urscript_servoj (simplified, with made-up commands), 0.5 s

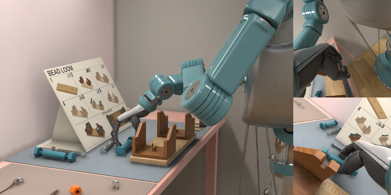R joints 37 -2 -54 64 5 -53 53, 515 57 20, -3 20 -98, 99 11 0, 36, tips 15 22 125, 24 72 126, 6 72 125. L joints 29 33 -64 123 51 -63 -20, 260 12 97, 0 -6 -100, -1 100 -6, 15, tips 17 -25 106, 17 -68 108, 6 -43 75. Torso joints 393. Base. Camera -91 1437 471, 36 -92 -19, -93 -36 0
right: servoj([0.6486, -0.0364, -0.9381, 1.1196, 0.0894, -0.9319, 0.9207])
right: rq_move(160)
right: set_thumb([0.015, 0.022, 0.125])
right: set_index([0.024, 0.072, 0.126])
right: set_middle([0.006, 0.072, 0.125])
left: servoj([0.5027, 0.5831, -1.1156, 2.1476, 0.8860, -1.0977, -0.3538])
left: rq_move(215)
left: set_thumb([0.017, -0.025, 0.106])
left: set_index([0.017, -0.068, 0.108])
left: set_middle([0.006, -0.043, 0.075])
set_torso([0.393])
set_base([0.000, 0.000, 0.0000])

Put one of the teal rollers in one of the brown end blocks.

right: rq_move(210)
right: set_thumb([0.015, 0.032, 0.125])
right: set_index([0.024, 0.062, 0.126])
right: set_middle([0.006, 0.063, 0.125])
